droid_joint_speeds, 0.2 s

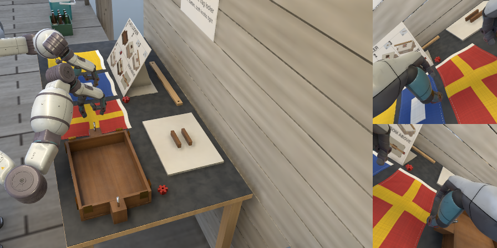R joints 97 48 -46 125 -129 101 -123, 696 -182 97, -1 -1 -100, 100 -1 -1, 36, tips 22 17 153, 22 92 154, 9 55 92. L joints 109 34 -61 121 50 -104 69, 703 38 104, -1 1 -100, -100 1 1, 36, tips 22 -17 153, 22 -93 154, 8 -55 92. Torso joints 282. Base. Camera 551 -1469 1050, 33 71 -62, 93 -37 7

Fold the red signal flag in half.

[0.00, 0.00, 0.00, 0.00, 0.00, 0.00, 0.00, 0.71, -0.005, 0.021, 0.000, 0.000, 0.000, 0.000, 0.000, 0.000, 0.000, 0.00, -0.18, -0.08, -0.06, -0.09, -0.05, 0.10, 0.71, 0.000, -0.017, 0.000, 0.000, 0.000, 0.000, 0.000, 0.000, 0.000, 0.000, 0.000, 0.000, 0.00]
